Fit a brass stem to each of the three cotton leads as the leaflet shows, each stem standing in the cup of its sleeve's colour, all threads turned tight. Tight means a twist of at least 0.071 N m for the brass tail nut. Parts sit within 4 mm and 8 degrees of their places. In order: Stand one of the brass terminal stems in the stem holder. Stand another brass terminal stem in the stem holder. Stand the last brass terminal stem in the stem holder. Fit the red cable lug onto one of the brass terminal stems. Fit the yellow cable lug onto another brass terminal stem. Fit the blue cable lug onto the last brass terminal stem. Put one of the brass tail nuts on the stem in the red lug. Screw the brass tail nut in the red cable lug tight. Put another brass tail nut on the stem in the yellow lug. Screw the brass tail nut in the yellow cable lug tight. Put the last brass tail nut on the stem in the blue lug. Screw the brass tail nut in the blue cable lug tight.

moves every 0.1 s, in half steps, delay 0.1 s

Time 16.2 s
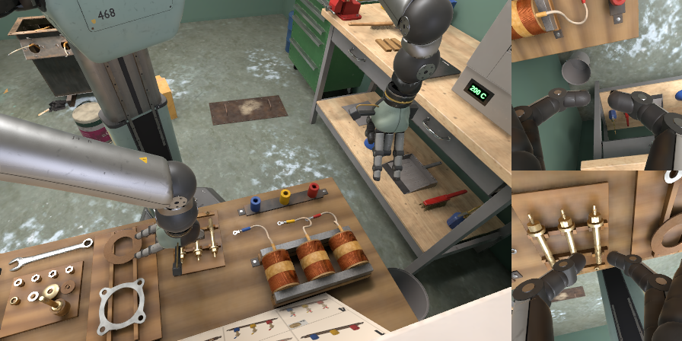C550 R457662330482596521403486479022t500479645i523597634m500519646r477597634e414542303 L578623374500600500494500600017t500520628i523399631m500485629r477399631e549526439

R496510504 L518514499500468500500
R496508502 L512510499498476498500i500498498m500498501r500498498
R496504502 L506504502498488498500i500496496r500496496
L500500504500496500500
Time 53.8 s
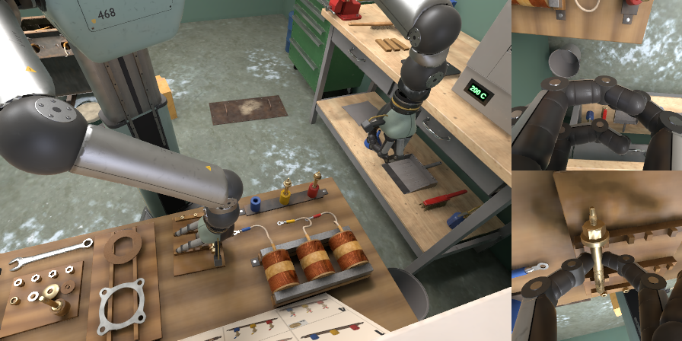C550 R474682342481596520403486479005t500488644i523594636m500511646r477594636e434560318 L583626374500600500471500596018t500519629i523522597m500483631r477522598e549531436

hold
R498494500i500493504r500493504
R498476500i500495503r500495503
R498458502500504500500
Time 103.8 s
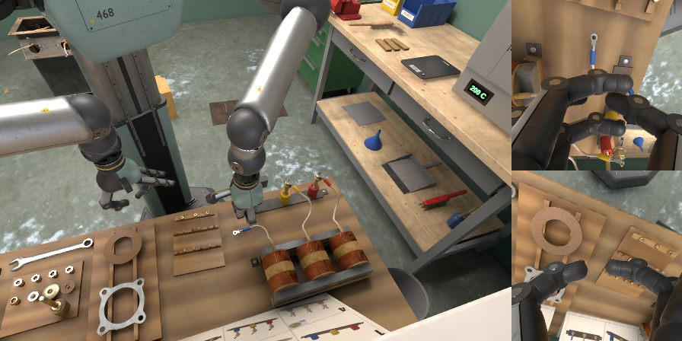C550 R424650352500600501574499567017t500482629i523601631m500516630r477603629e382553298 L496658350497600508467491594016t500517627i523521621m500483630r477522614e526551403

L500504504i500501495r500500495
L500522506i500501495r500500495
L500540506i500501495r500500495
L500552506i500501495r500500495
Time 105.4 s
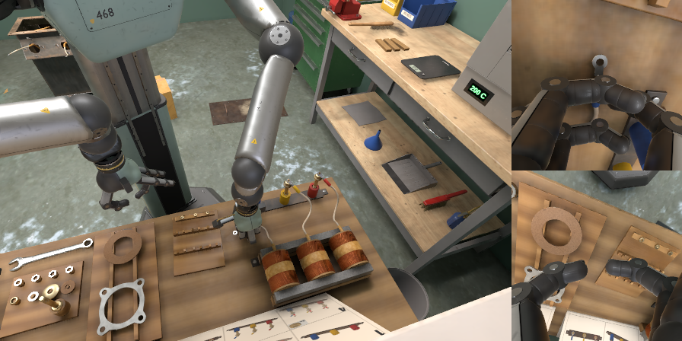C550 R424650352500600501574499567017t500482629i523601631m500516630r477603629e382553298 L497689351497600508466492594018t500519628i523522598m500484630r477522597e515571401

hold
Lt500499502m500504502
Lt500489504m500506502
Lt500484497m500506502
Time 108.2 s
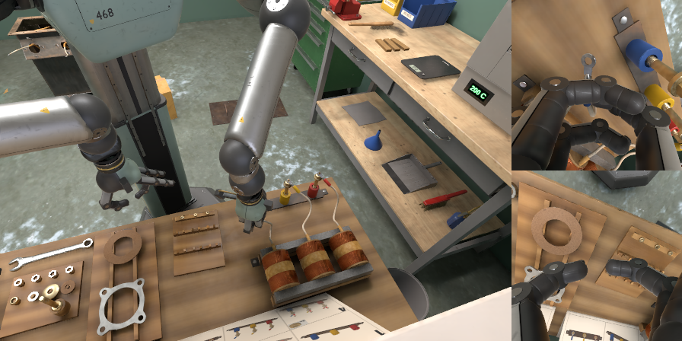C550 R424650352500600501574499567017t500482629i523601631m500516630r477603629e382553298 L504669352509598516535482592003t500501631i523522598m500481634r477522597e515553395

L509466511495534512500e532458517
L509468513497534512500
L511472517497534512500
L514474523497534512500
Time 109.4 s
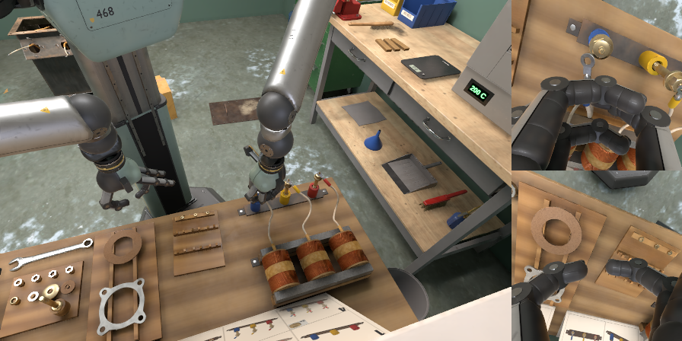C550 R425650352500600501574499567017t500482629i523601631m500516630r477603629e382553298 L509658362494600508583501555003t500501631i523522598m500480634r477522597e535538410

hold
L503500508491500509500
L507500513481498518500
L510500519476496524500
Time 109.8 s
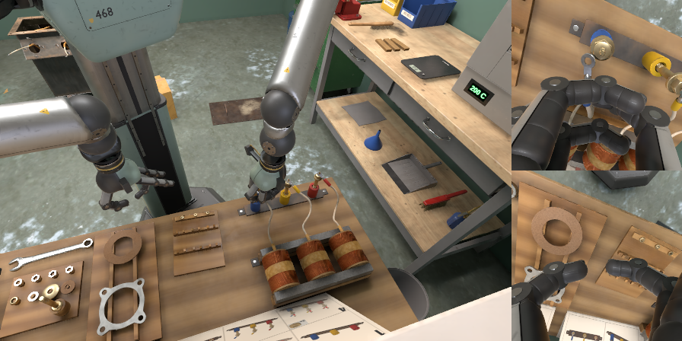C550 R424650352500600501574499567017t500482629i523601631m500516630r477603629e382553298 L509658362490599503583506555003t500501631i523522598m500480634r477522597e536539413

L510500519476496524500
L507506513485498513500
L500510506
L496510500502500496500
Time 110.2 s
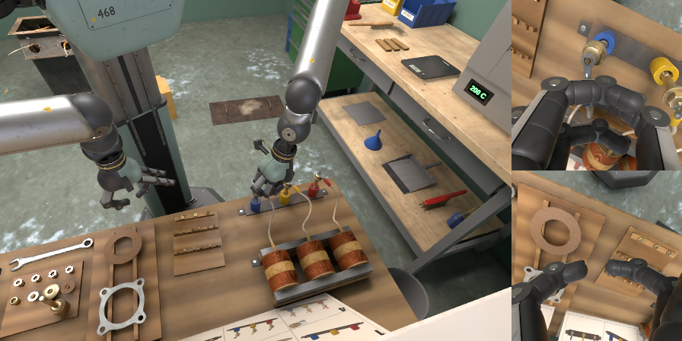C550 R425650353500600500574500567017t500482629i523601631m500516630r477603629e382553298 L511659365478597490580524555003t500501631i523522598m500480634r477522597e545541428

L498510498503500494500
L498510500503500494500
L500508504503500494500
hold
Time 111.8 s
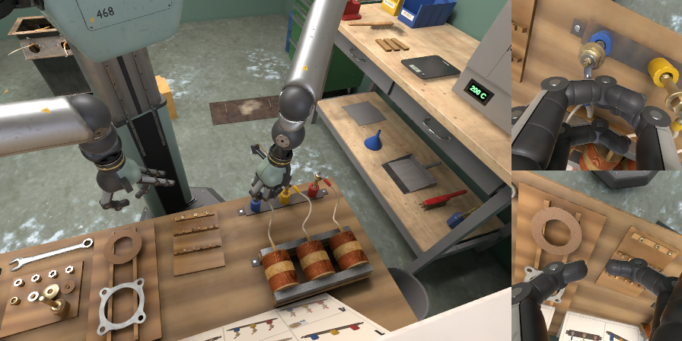C550 R425650352500600501574499567017t500482629i523601631m500516630r477603629e382553298 L511662365483598493581518556007t500503631i523522598m500479635r477522597e543543424

Lt500512502m500498503
Lt500509504m500506503
Lt500506505m500506503
Lt500503504m500506503
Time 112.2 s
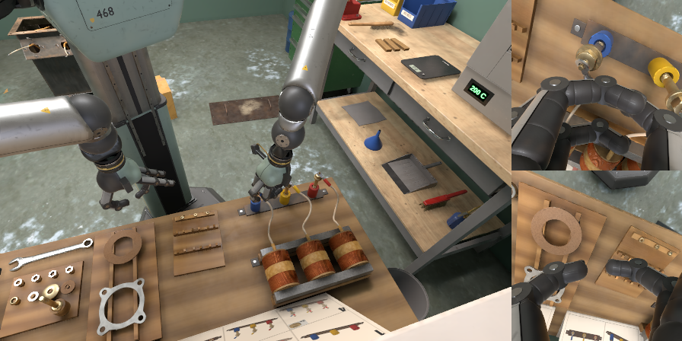C550 R425650352500600501574499567017t500482629i523601631m500516630r477603629e382553298 L511662365483598493581518556025t500515634i523522598m500473639r477522597e543543424

Lt500501503m500502503
Lm500500503
Lm500498503
Lm500497503
Lm500496502
L498496502m500496502
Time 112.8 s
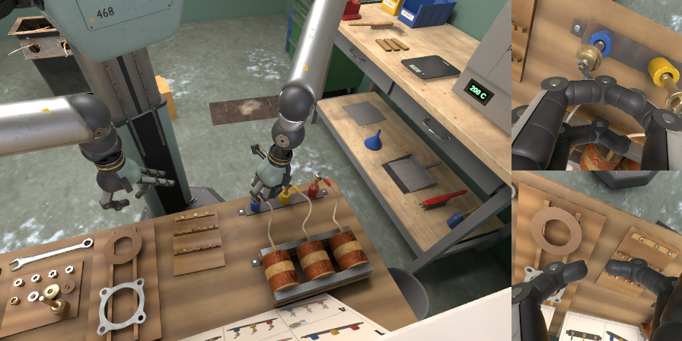C550 R425650352500600501574499567017t500482629i523601631m500516630r477603629e382553298 L511662365483598493581518556026t500517638i523522598m500473645r477522597e543543424

L500484504
L504470504m500499501
L506456503
Re502500500 L504448504e504462506
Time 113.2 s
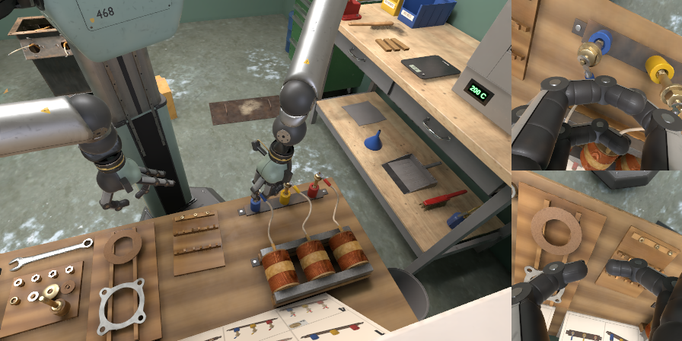C550 R425650352500600501574499567017t500482629i523601631m500516630r477603629e382553298 L512658365483598493581518556029t500517638i523522598m500470646r477522597e544541425

L502454504
L502462502
L500478502
hold
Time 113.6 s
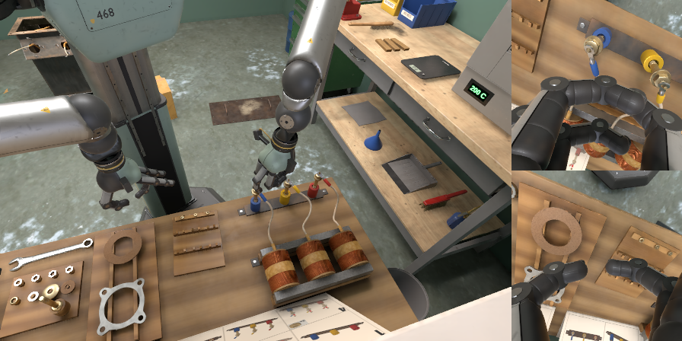C550 R424650352500600501574499567017t500482629i523601631m500516630r477603629e382553298 L512649365483598493581518556029t500517638i523522598m500471647r477522597e545534428

L498498502
hold
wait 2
B502503500
B506514498
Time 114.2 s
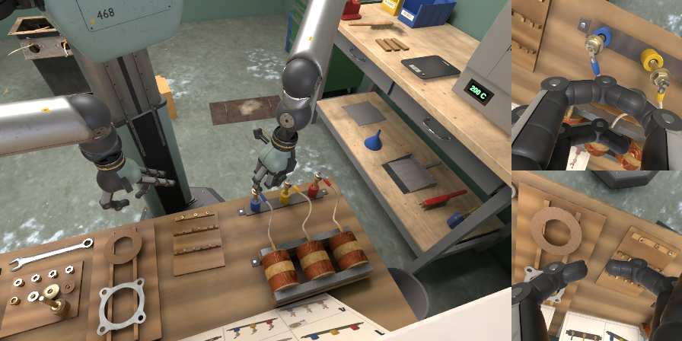C550 R425650352500600501574499567017t500482629i523601631m500516630r477603629e382553298 L512649365483598493581518556029t500517638i523522598m500471647r477522597e545533428

L502500504 B512528497
B517540496
B521549495
B522552494
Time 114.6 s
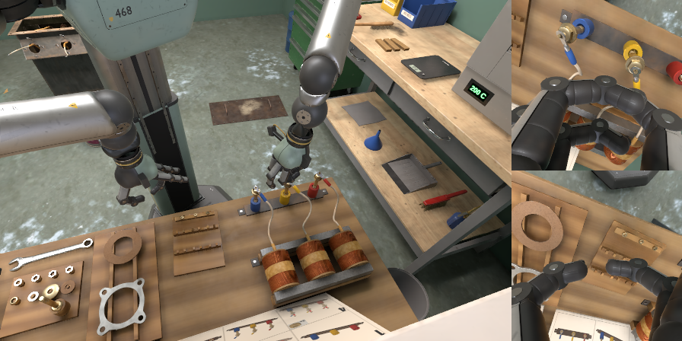C550 R437650357501600501575499566017t500482629i523601631m500516630r477603629e393553302 L525649369483598494582518555029t500517638i523522598m500471647r477522597e556533431

B521548495
B517538496
B512526497
B505512498
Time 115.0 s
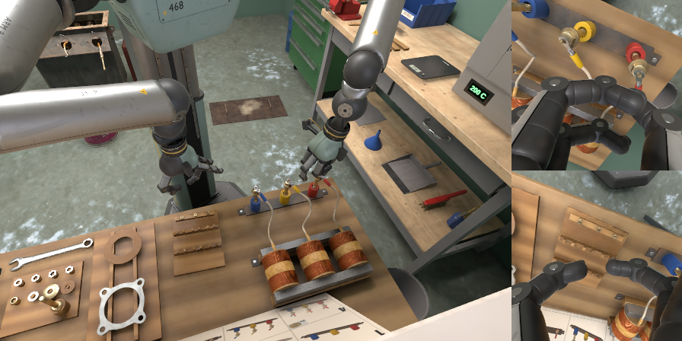C550 R458650365500600500576500565017t500482629i523601631m500516630r477603629e411553310 L546649376482598493582519554029t500517638i523522598m500471647r477522597e577533436

hold
hold
hold
hold
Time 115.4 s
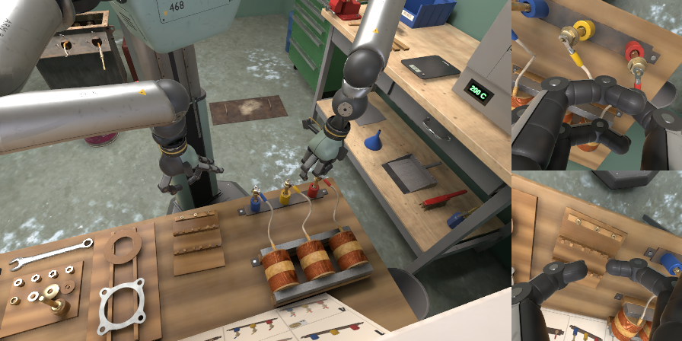C550 R456650364500600501576499565017t500482629i523601631m500516630r477603629e413553312 L544648375483598494583518553029t500517638i523522598m500471647r477522597e580533437

hold
hold
hold
hold
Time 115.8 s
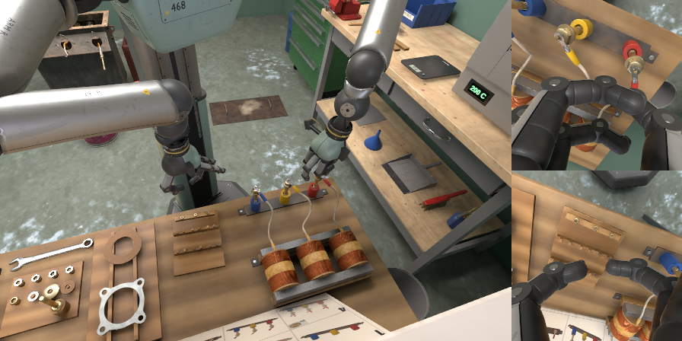C550 R458650365500600501576500565017t500482629i523601631m500516630r477603629e414553312 L546649375482598494582518554029t500517638i523522598m500471647r477522597e580533437

hold
hold
Lt500505503i500496513m500495501r500496513
Lt500519509i500468543m500482504r500469543
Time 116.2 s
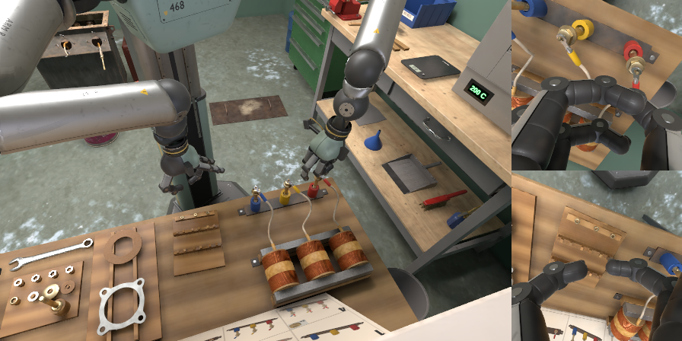C550 R457650365500600501576499565017t500482629i523601631m500516630r477603629e414553312 L545649375482598494583518553029t500517638i523522598m500471647r477522598e580533437

Lt500542511i500416550m500467503r500416550
Lt500548506i500390526m500462499r500390526
Lt500540500i500401494m500471496r500401494
Lt500528495i500443479
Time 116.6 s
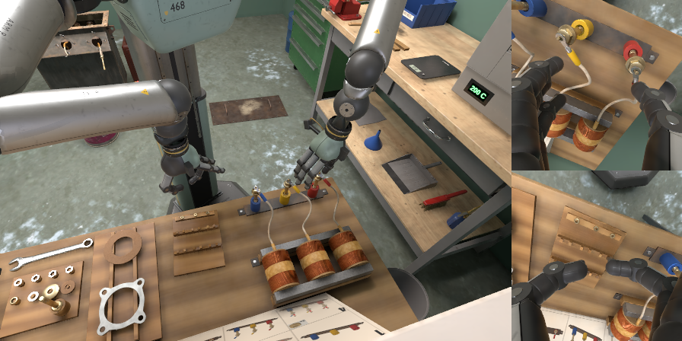C550 R457650365500600501576499565017t500482629i523601631m500516630r477603629e414553312 L545649375482598494583518553101t500555649i523437651m500437650r477438650e580533437

Lt500515496i500477485
Li500492493r500490493
Lt500501499i500494495m500501500r500495496
R502500502 L500498506500494502500t500496500m500505500
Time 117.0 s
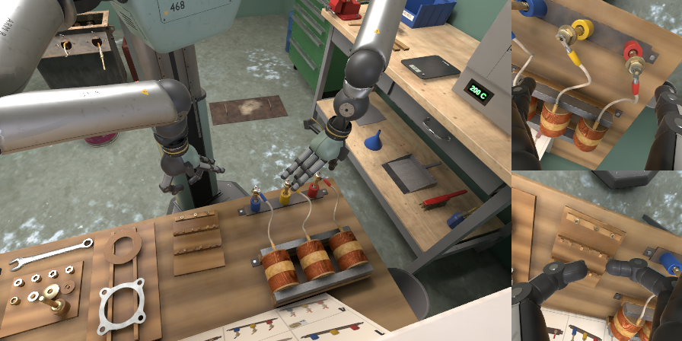C550 R457650365500600501576499565017t500482629i523601631m500516630r477603629e414553312 L545649375482598494583518553126t500575645i523401632m500427647r477399631e580533437

R504500502 L501498508498486506500
R506500503 L501498512497478508500t500496500m500504500
R506500503 L503496516497472510500t500496500m500504500
R506500503 L505494518497466514500m500504500
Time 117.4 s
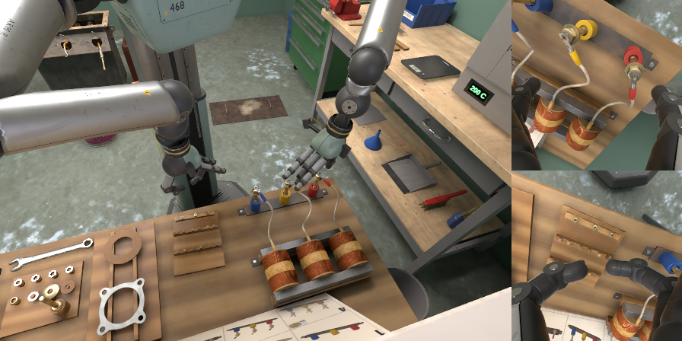C550 R459651364500600501576499565017t500482629i523601631m500516630r477603629e415553312 L546648377479597490574523563120t500570645i523398630m500432647r477397629e582535441

R506500503500498500500 L504496520497462516500t500497500m500504500
R506502502 L504496522495458516500t500497500m500504500
R508502501 L502494520495458516500m500504500e517518559
R508502503 L504496522495458518500t500497499m500504499e515514557
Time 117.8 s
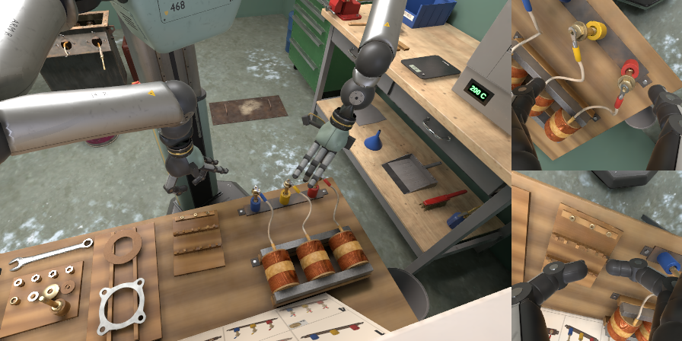C550 R460651365500600501576499565017t500482629i523601631m500516630r477603629e416554312 L547648381472594480549532581111t500566646i523398629m500438647r477397629e587539454

R508502501 L504496520495458518500t500497499m500504499e511518559
R510502501 L502496522497458516500t500497500m500504500
R510502501498498500500 L502494522497458516500t500497500m500506500
R508504501 L502496522495458516500t500496500m500506500
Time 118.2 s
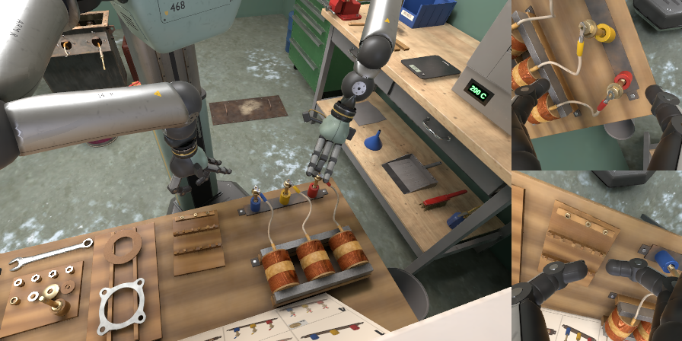C550 R462652365500600501576500566017t500482629i523601631m500516630r477603629e418554312 L547647384468589469517538591103t500563645i523398629m500442646r477397629e589542467

R510506503 L502496520495458516500t500496500m500505500
R510508503 L502496520495458518500t500496500m500506500
R510508501500498500500 L502494520495460516500t500496500m500506501
R508508499 L500494520495458516500t500496500m500506500
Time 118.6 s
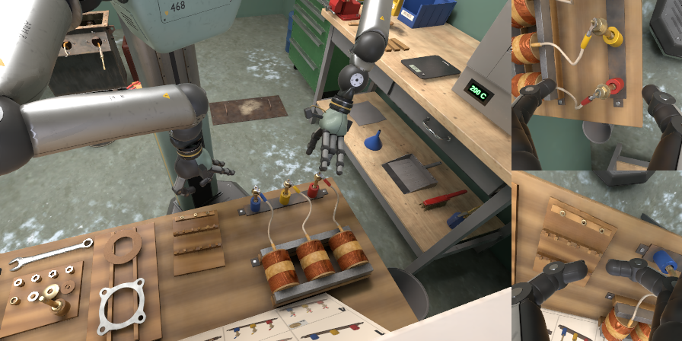C550 R465654365500600500575500566017t500482629i523601631m500516630r477603629e422555312 L548646388469584456482541590092t500559645i523398629m500449646r477397629e589546482

R508510501 L500496520495458516500t500496500m500505500e492508551
R506510502 L500496520495458516500t500496500m500505500e492504545
R506512500 L501496518495458516500t500495500m500505500
R504514500 L499498518497458516500t500495500m500505500
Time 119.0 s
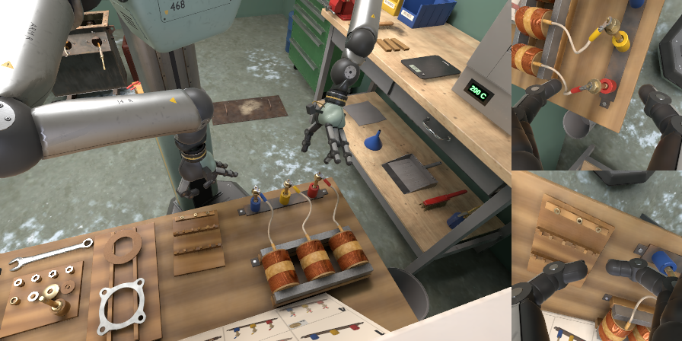C550 R467656365500600500574500567017t500482629i523601631m500516630r477603629e424556313 L549645392475579444450539577082t500555645i523398629m500455647r477397629e587548493

R504514502 L499496518497458516500t500495500m500505500
R502514502 L499498518495458516500t500495500m500505500
R500512502 L497498516495458516500t500495500m500505500
R500512502 L497498516495458516500t500495500m500505500
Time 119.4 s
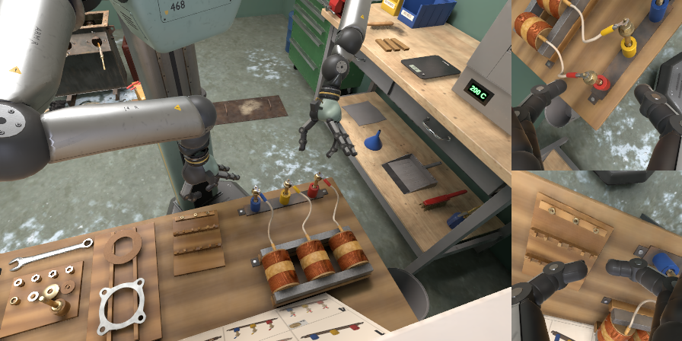C550 R468659365500600500575500567017t500482629i523601631m500516630r477603629e425559313 L550645396484575436424532556072t500550645i523398629m500461647r477397629e584551503

R500512500 L497500516495458516500t500495500m500505500
R498512500 L495500514495458516500t500496500m500505500
R496512500 L497500514495458516500t500496500m500505500
R498512500 L497500514497458516500t500496500m500505500
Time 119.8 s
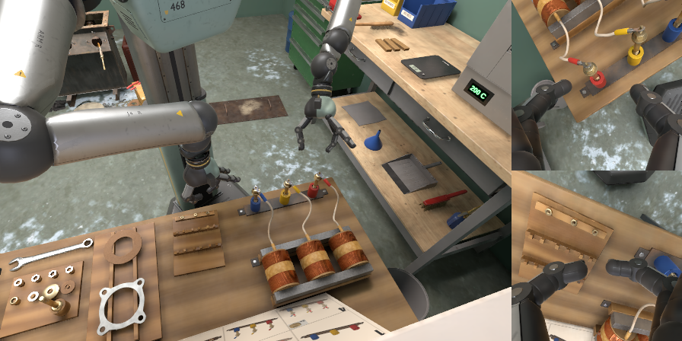C550 R468662365500600500575500567017t500482629i523601631m500516630r477603629e425560314 L550645399496572431406522527062t500545645i523398629m500466647r477397629e582553508

R498512500 L497502512497458514500t500495500m500505500e498514496
R498510500 L495502510495458514500m500505500
R498510500 L495504510495458516500t500495500m500505500
R498510500 L495504510495458516500t500495500m500505500
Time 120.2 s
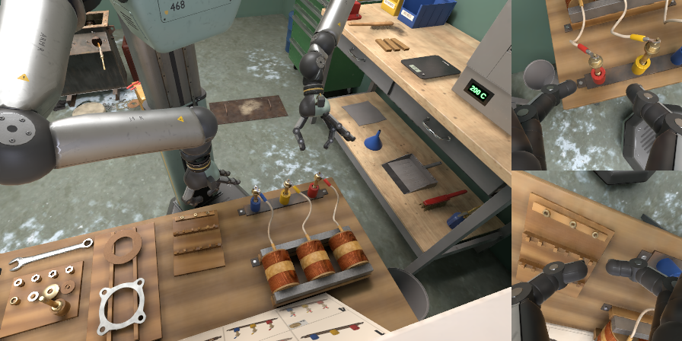C550 R468665365500600500575500567017t500482629i523601631m500516630r477603629e424562314 L550645401510571430401510496052t500541645i523398629m500471647r477397629e581556509

R496510502 L495504510495458516500t500495500m500505500
R498508500 L491510513487470509500t500495500m500505500
R498506500 L491516515474486498500t500495500m500505500e477556508
R498506502 L493522519465492491500t500495500m500505500
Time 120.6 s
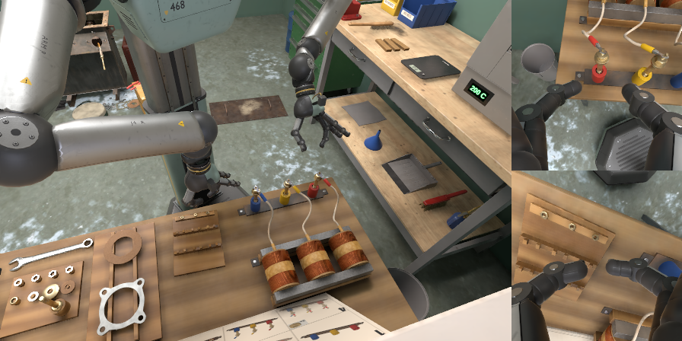C550 R468667365500600500575500567017t500482629i523601631m500516630r477603629e424563315 L549647403521567429404499471041t500536645i523398629m500477647r477397629e579562508

R498506502 L492528521461492487500t500495500m500505500
R498508500 L489536517457492485500t500495500m500505500
R498508500 L487540511455492486500t500494500m500505500
R498508500 L483544507453492486500t500494500m500505500e434604477
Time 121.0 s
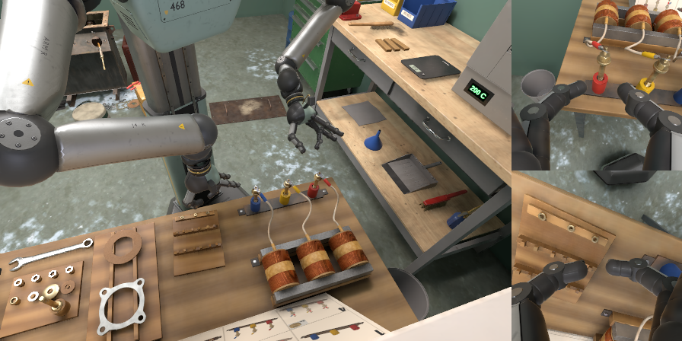C550 R468669365500600500575500567017t500482629i523601631m500516630r477603629e424564315 L548654407530541414406497465031t500531645i523398629m500483647r477397629e572578508

R498506500 L480548506455492486500t500494500m500505500e414606485
R498504500500498498500 L480548504457492487500t500494500m500505500e401602490
R498504502 L482548501457492489500t500494500m500505500e387598487
R498506502500500500500 L484542499459492489500t500494500m500505500e374590482
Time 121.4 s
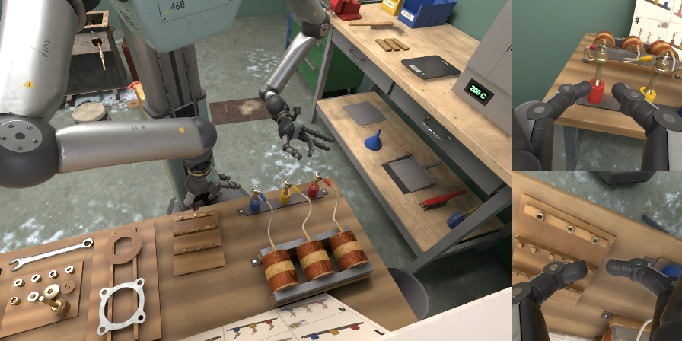C550 R468670365500600500574500567017t500482629i523601631m500516630r477603629e424565315 L544663407538508408408494462019t500525645i523398629m500488647r477397629e555600505

R500506500 L490534495463492489500t500494500m500505500e370576478
R498504500 L497530490473492492500t500494500m500506500e381560474
R498504500 L504530480486496495500t500494500e415540467
L510526469494498498500t500494500e445524464
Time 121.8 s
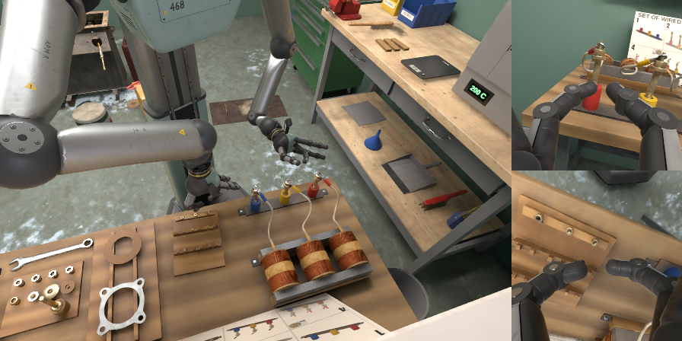C550 R468671365500600500574500567017t500482629i523601631m500516630r477603629e424566315 L543670406542483411409490459007t500518645i523398629m500494647r477397629e529617500

R500502500 L515516467t500494500e470514474
R500502502 L514508475t500494500e489506487
L507502489t500494500
Lt500494500
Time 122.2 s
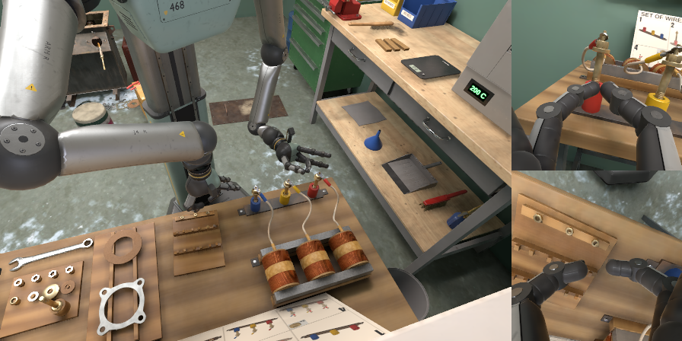C550 R468672365500600500574500567017t500482629i523601631m500516630r477603629e424566316 L546674399543481412410490459000t500512645i523398629m500496647r477397629e520620494

Lt500494500
Lt500494497i500501500m500509496r500501501
R498506500 Lt500497498i500504503m500506497r500506505
R498524498 Lm500505498
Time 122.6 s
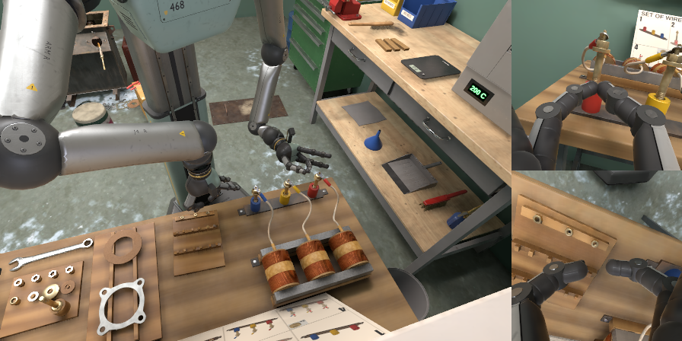C550 R468672365500600500574500567017t500482629i523601631m500516630r477603629e424566316 L546674399543481412410490459000t500509646i523399631m500495647r477398629e521620494

R498538498e500516506 Lt500496498i500501501m500506497
R498540498e503516508 Li500499499r500505504
R500536500e503516508 Li500498499r500505504
R500528502 Lt500497499m500505498r500505503
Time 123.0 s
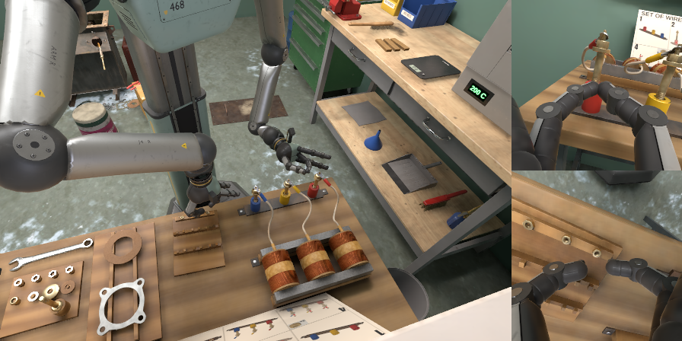C550 R468680364500600500574500567017t500482629i523601631m500516630r477603629e424570317 L546674399543481412410490459000t500509645i523404635m500496647r477404635e521620494

R498520502 Li500501501r500503502
Li500501501r500502501
Lt500497498r500501501
hold
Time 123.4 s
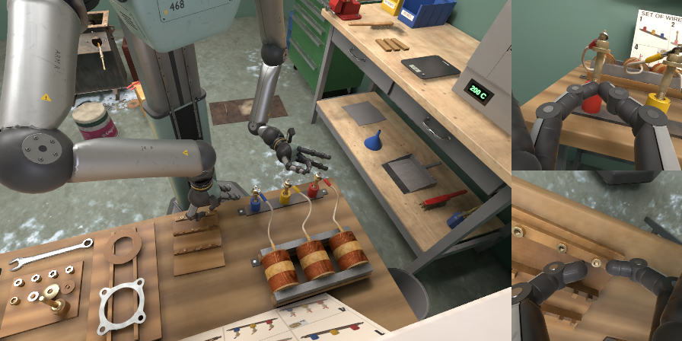C550 R468684364500600500574500567017t500482629i523601631m500516630r477603629e424572318 L546674399543481412410490459000t500510645i523404635m500495647r477408637e520620494

Lm500504498
R500500502
R500506502
R500508504
hold
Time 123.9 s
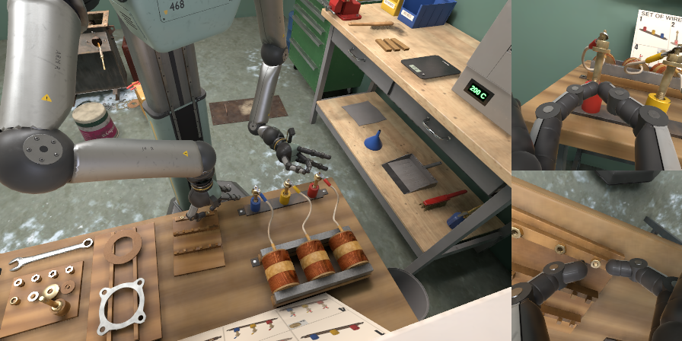C550 R468685365500600500574500567017t500482629i523601631m500516630r477603629e424572318 L546674399543481412410490459000t500510645i523404635m500495647r477409638e520620494

hold
R498500500 Lt500498499
R496502500
hold
R498500500
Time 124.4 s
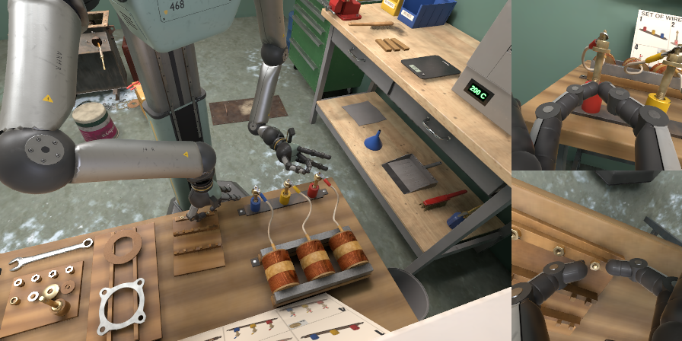C550 R468686365500600500574500567017t500482629i523601631m500516630r477603629e424573318 L546674399543481412410490459000t500510645i523404635m500495647r477409638e520620494

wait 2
Rt500503500i500502498m500497500
Rt500505500m500495500
hold
Rt500504500i500502498m500495500
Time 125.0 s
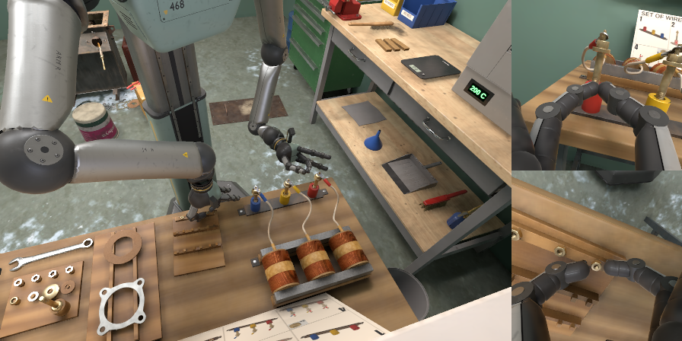C550 R468686364500600500574500567011t500485629i523601631m500514630r477603629e424573318 L546674399543481412410490459000t500510645i523404635m500496647r477409638e520620494

Rt500503500m500496500
Rt500503500m500496500 Lm500503498
Rt500499500m500499500
Rt500501499i500501499m500497498r500498501
Rt500501498i500498501m500496497r500496504
Rt500503498i500497503m500495497r500495504
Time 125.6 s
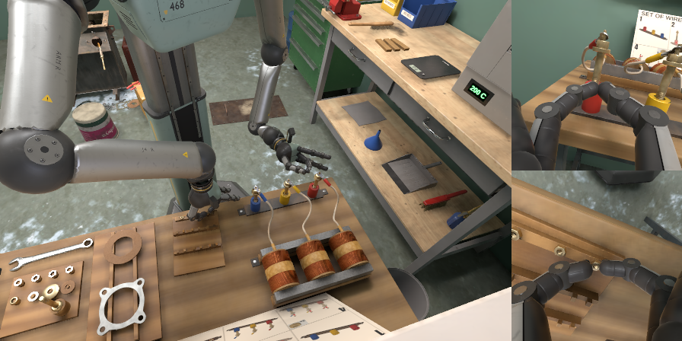C550 R468686364500600500574500567006t500487629i523600632m500510630r477601630e424573318 L546674399543481412410490459000t500510645i523404635m500495646r477409638e520620494

Ri500497502m500495498r500494505
Ri500499501m500496499r500494505
Rr500494505
R498488502i500497502r500496503 L500498500
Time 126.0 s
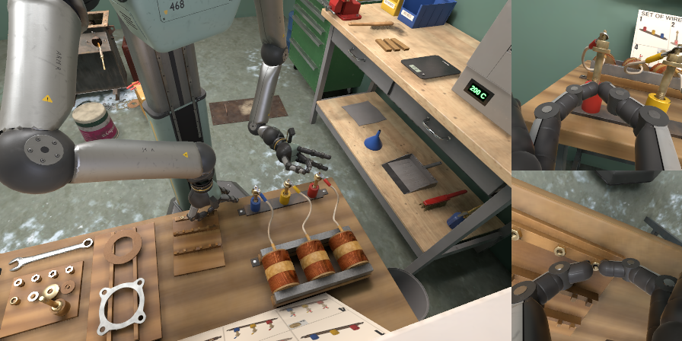C550 R468686364500600500574500567005t500487628i523596635m500510630r477595635e424573318 L546674399543481412410490459000t500510645i523404635m500495646r477409638e520620494

R498468502i500500499r500500499 L502498496
R504444502500496498500t500503499i500501499m500495498r500503498 L501498492e496502500
R508422503500490498500t500504498i500498501m500494497 L503498490e494502500
R515404507500484500500i500495503r500504497 L503500492e496502500
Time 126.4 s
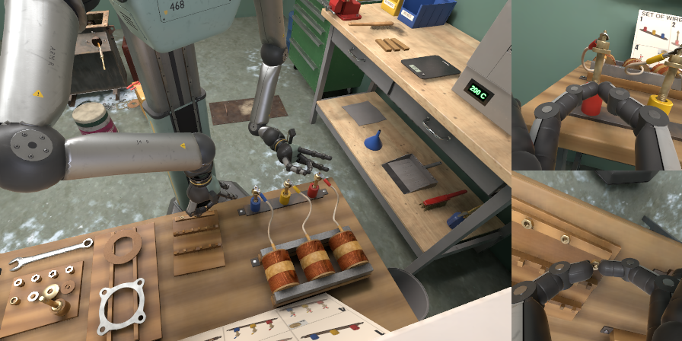C550 R468677365501600500573499569004t500487628i523596635m500509630r477592638e423570317 L546673398543481412410490459000t500510645i523404635m500495646r477409638e520620494

R521390508500480502500t500505498i500494504m500492496 L505500492e498502498
R541392511498476502500t500506497i500495503e561428489 L505498490e498502496
R568406517498472502500i500496503m500491495r500500499e596414500 L505498488e498502496
R592434523500472502500t500507496i500496503m500490494r500499500e620412516 L507500487e498502496
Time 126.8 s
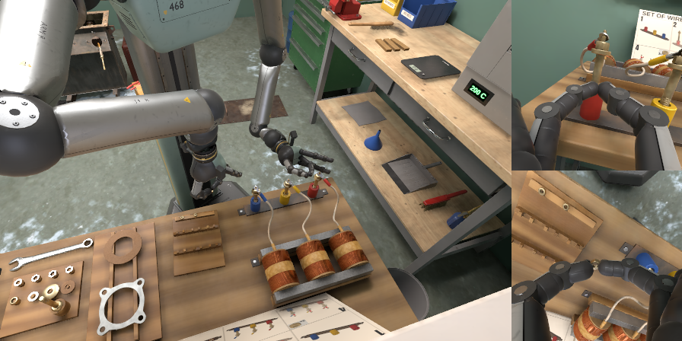C550 R476654366501600500560499580004t500487629i523589639m500509631r477593637e430557314 L547673395543481412410490459000t500510645i523404635m500495646r477409638e519621494

R608464525500474502500i500495503m500488493e617442533 L507500487e498502494
R619484528500476500500e606476544 L507498487e498502494
R623490528500478500500t500508495i500497502m500487492r500502498 L503498488e498502494
R619492528500478500500t500509495i500496502m500486491r500502498 L503498488e498502494
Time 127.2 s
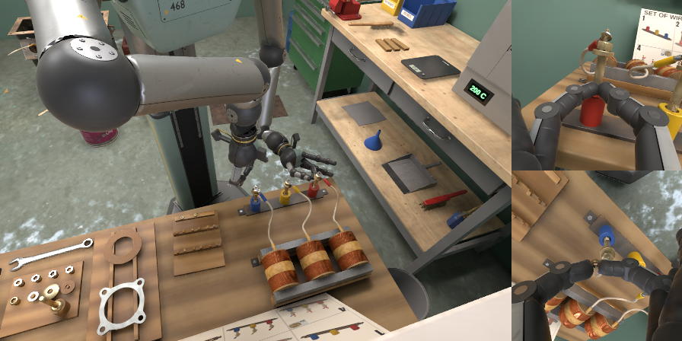C550 R500647372500600500544500590004t500487629i523584642m500509631r477588641e455544320 L549673392543481412410490458000t500510645i523404635m500495646r477409638e519621493

R619492528500476498500 L503498490e499502492
R619494528500476498500 L503498490e503502492
R615494527500478498500i500497501r500503498 L503498492
R606498523500482498500 L503498492
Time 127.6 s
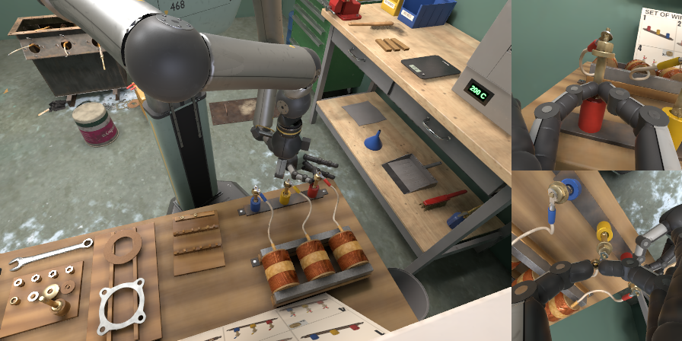C550 R526646378500600500527500596004t500488629i523581644m500509631r477585642e474543333 L550673390543481412410490459000t500510645i523404635m500495646r477409638e518621491

R592504521498486498500i500497501 L503498492m500506499
R578510518498490498500 L501496490
R561514515 L499496492t500495498m500511496
R547516510 L501496490m500510496
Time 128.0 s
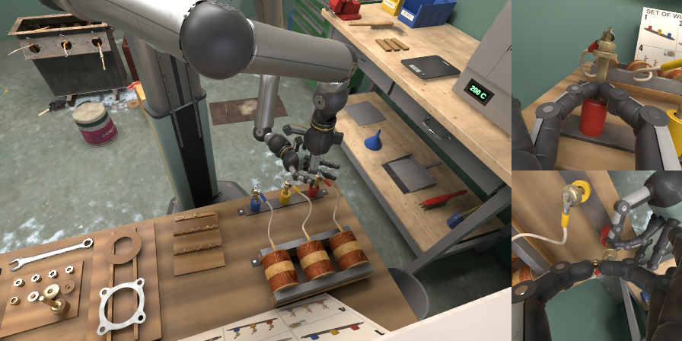C550 R546648383500600500518500598004t500488629i523578645m500509631r477585642e487544348 L551673389543481412410490458000t500509644i523404635m500495647r477409638e519621491

R535514507 L501498488t500495498m500511495
R520508502 L501498488t500494498m500513494
R508504499 L501496488t500493498i500501500m500514494r500501501
Lt500492497i500501501m500516493r500502501
